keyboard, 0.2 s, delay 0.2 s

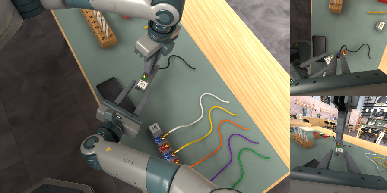R 68 646 315, 45 26 85, 88 0 -47, 50. L 94 604 375, 0 100 0, 70 0 72, 14. Camera 731, 12 91 40, 99 -13 0

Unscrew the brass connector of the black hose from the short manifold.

R> d1 x25 L> x14
